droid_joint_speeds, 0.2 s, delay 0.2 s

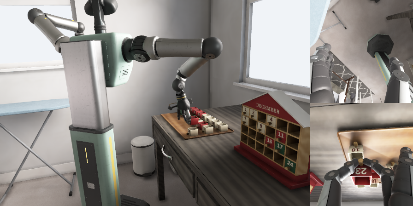R joints 51 92 -88 139 -64 -39 93, 261 -416 870, 12 -18 -98, 78 63 -2, 7, tips 0 -14 145, 23 89 140, 0 10 146, -23 84 143. L joints 8 132 0 125 -70 39 -141, 359 431 1196, 0 0 -100, 0 -100 0, 126, tips 0 76 145, 23 -74 147, 0 -74 147, -23 -74 147. Torso joints 795. Base. Camera -940 -756 1303, 88 41 -24, 41 -91 -5

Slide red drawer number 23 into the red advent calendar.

[0.05, 0.69, -0.73, -0.13, 1.18, 0.17, -1.30, 1.00, 0.000, 0.004, -0.005, 0.000, 0.000, 0.000, 0.000, -0.006, -0.006, 0.000, -0.016, 0.006, -0.01, 0.00, 0.00, 0.00, 0.00, 0.00, 0.01, 0.00, 0.000, 0.000, 0.000, 0.000, 0.000, 0.000, 0.000, 0.000, 0.000, 0.000, 0.000, 0.000, 0.002, 0.000, 0.000, 0.00]
